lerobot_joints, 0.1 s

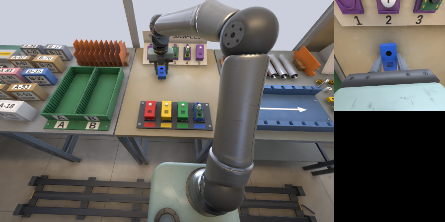R joints 4 34 38 87 -22 66 33, 559 207 24, 0 0 -100, 9 -100 0, 39. Torso joints 315. Camera 3 153 513, 54 3 -84, 5 -100 0
{"j1.pos": 3.8, "j2.pos": 34.3, "j3.pos": 37.5, "j4.pos": 87.2, "j5.pos": -22.2, "j6.pos": 66.3, "j7.pos": 32.9, "grip.pos": 36, "t1.pos": 314.6}

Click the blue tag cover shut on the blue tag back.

{"j1.pos": 5.9, "j2.pos": 30.0, "j3.pos": 38.5, "j4.pos": 88.8, "j5.pos": -19.7, "j6.pos": 68.3, "j7.pos": 31.7, "grip.pos": 26, "t1.pos": 314.8}
